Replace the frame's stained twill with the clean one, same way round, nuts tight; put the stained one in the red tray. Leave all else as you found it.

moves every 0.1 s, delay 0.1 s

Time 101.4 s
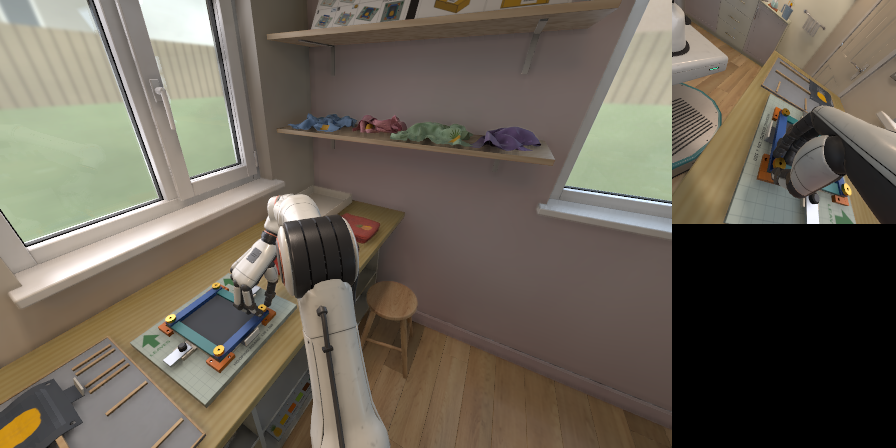C529 R444642387500600500434500425016t521547676i534583678m509585677r485561579l469560572e493550322

R501500498t501508498i499495499m500497499
R501501498t500501500i500500501m499500500
Rt500499500i500501500m500501500
R501500499500504500500t500499500i500502500m500502500
R501500499500522500500t500498500i500502499m500502500
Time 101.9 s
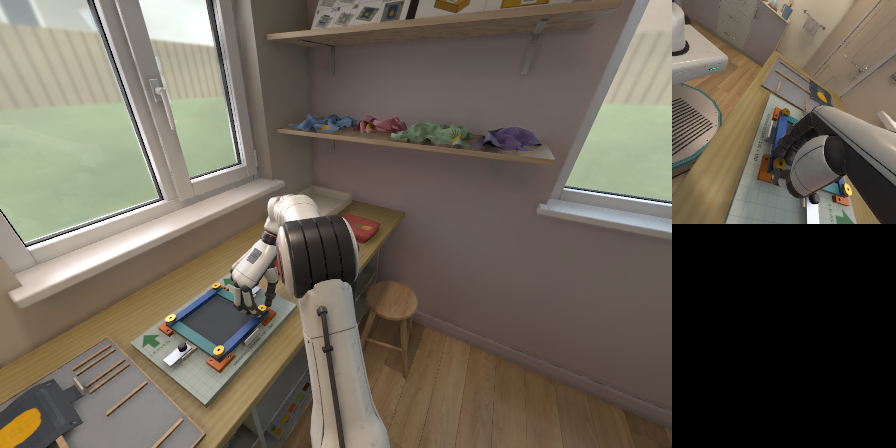C529 R444643387500600500433500426019t521545677i534584679m509586677r485561579l469560572e493549321

R501499499500541500500t500498500i500503500m500503500
R501498498501550500500t501495500i500507500m500506500r500498505l501498504
R501498499502552500500t501497500l500498504
R501499499502549501500i499504500m500502501r500498510l501497508
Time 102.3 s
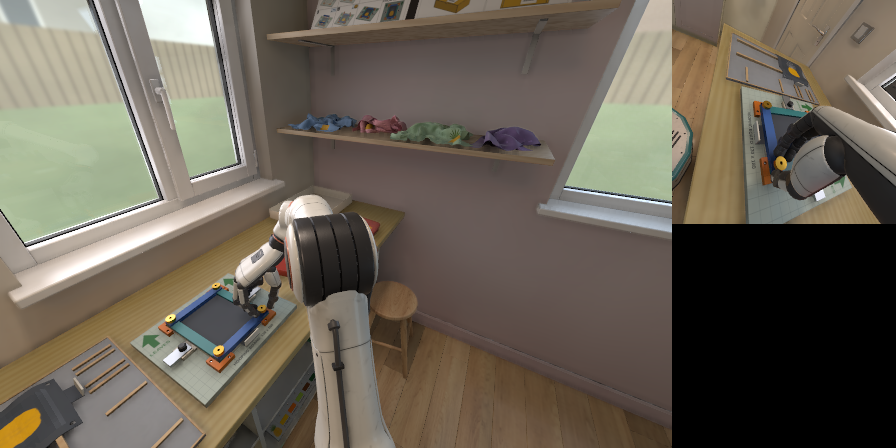C529 R444643387501600499405500468025t521542677i534588678m509590677r485560580l469559573e498543311

R501499499502545501500m500500501r500499507l500499505
R501498499502539501500r500500505l500500504
R501498499502532500500r500500503l501500502
R500499499502528500500r500500503l501500502
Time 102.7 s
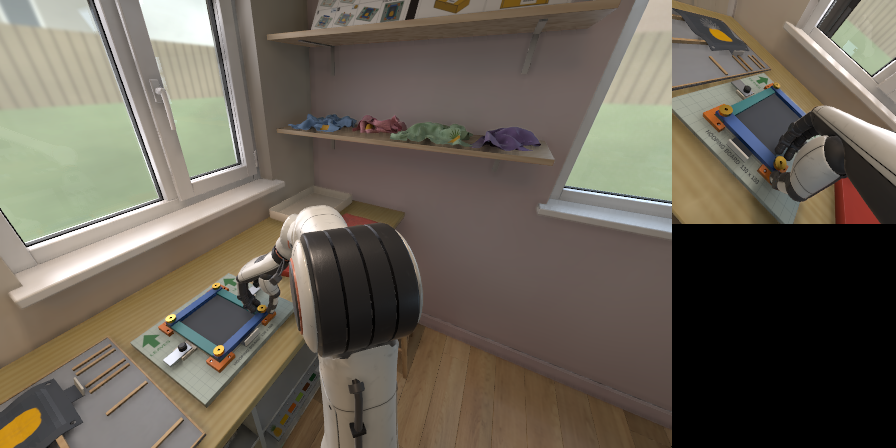C529 R445643387500600498408501540031t521540677i533592678m509592678r486558590l469557581e503536289

R500499499502526500500l501500502
R500498498502523500500r500499502l500500502
R500498499501519500500
R500499499501516499500l501499501
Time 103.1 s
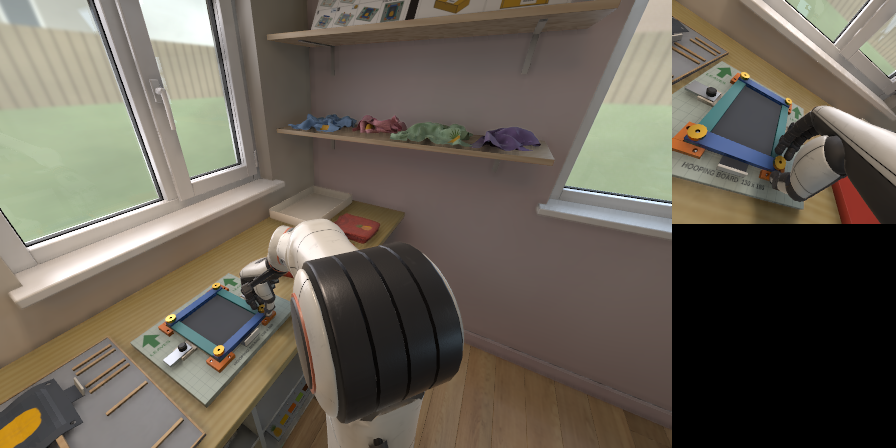C529 R445643387499600499427500568031t521540677i533592678m509592678r486558593l469557583e505535282

R500500500501516499500l501499501
R499499499501516500500
R499499499501516500500
R500499500500516499500
